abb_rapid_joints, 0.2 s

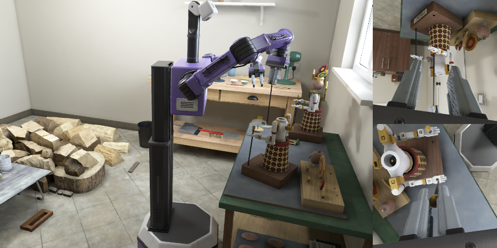R joints 132 22 71 85 76 139 127, 451 -107 460, -16 -21 -96, -83 55 2, 12. L joints 124 86 67 119 -19 -79 -46, 426 218 378, 7 -77 -63, 99 -3 15, 36. Torso joints 769. Base. Camera 193 -1574 750, -10 93 -34, 99 11 3
T_ROB_R: MoveAbsJ [132.2,22.1,70.9,84.7,76.0,139.4,127.1], vmax, fine, tool0;
T_ROB_R: g_MoveTo 12.5;
T_ROB_L: MoveAbsJ [123.6,85.8,66.6,118.8,-19.4,-79.2,-46.0], vmax, fine, tool0;
T_ROB_L: g_MoveTo 35.8;
Set_torso [769.1];
Set_base [0.0,0.0,0.0];

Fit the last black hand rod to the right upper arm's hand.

T_ROB_R: MoveAbsJ [130.8,22.7,70.9,86.2,75.6,138.2,129.1], vmax, fine, tool0;
T_ROB_R: g_MoveTo 0.0;
